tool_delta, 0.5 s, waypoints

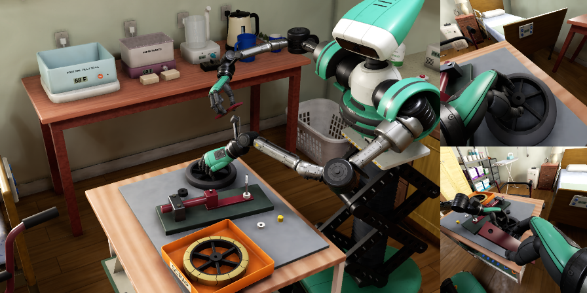R 13 858 1750, 37 77 -53, -81 -1 -59, 31, tips 15 23 124, 24 68 125, 6 69 125, -10 43 56, -22 42 51. L -50 999 1558, -14 87 48, 96 0 27, 32, tips 15 -15 125, 15 -79 125, 6 -44 74, -10 -40 66, -22 -39 60. Base. Camera 1053, -1 50 86, 100 2 0

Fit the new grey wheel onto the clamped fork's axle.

R501500499500500500485t503523494i498486496m500490496r500500500l501499501 L499501515500500500496t500498500i500502499m500500501r500501500l501500500 B500500500
